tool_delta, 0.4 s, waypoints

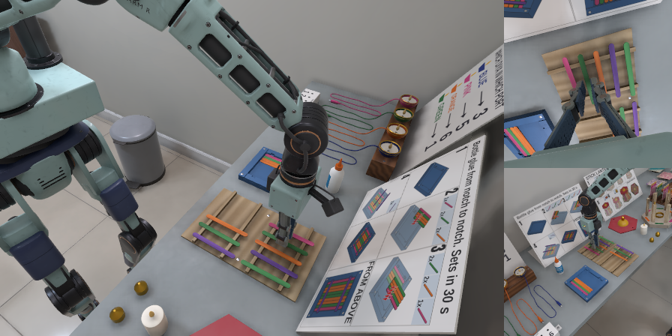R 91 559 375, -1 100 -1, -51 -1 -86, 14. Base. Camera 606, 2 69 72, 100 -3 0

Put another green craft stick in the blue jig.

R501499515 B500500500
